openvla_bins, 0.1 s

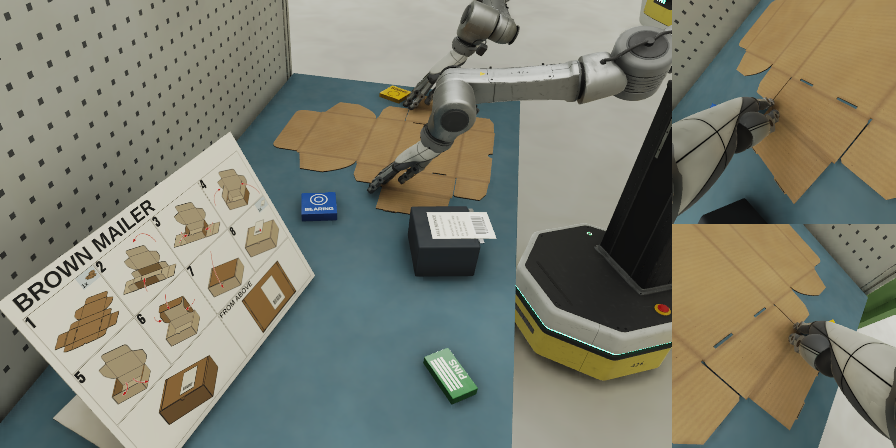R 314 -336 1462, 28 76 59, -95 16 26, 38, tips 30 105 101, 29 152 109, 4 167 109, -19 157 105. L 186 -61 1130, 23 84 49, 79 12 -59, 39, tips 30 -104 101, 29 -152 108, 5 -167 109, -19 -156 105. Base. Camera 1540, 0 -77 -63

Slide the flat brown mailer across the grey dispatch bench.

128 128 128 128 128 128 92 128 128 128 128 128 128 128 128 127 128 128 128 128 128 128 128 128 128 97 128 128 128 128 128 128 128 128 128 128 128 128 128 128 128
